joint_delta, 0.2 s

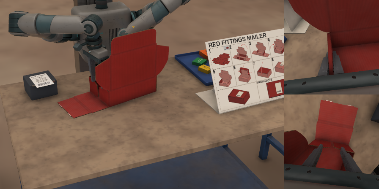R joints 120 35 -103 89 -63 92 -53, 618 -197 88, -2 7 -100, -96 -26 0, 65. L joints 127 10 -119 126 67 -81 131, 599 50 20, 74 18 -65, 24 -97 1, 10. Torso joints 464. Base. Camera 2156 -631 917, -81 33 -49, 38 93 1

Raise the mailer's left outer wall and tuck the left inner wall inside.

R518518511505485545373502 L496480480513459471538498 T498 B500500500
